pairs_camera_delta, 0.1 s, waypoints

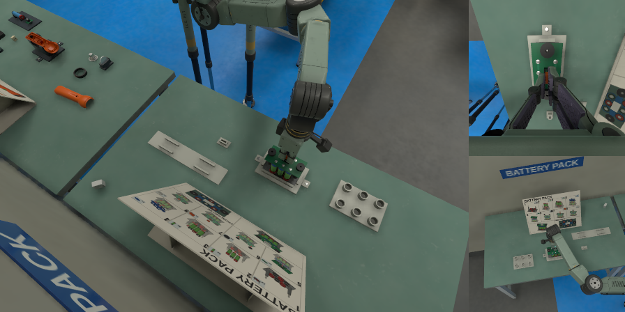R 154 -2 710, 2 44 90, -54 76 -36, 4. Base. Camera 757, -3 -44 -90

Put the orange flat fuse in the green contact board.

position x=+0 y=+2 z=+4 rotation rx=+0.0 ry=-0.3 rz=-0.4 grip=-4 | base forward=+0 left=+0 turn_left=+0.0
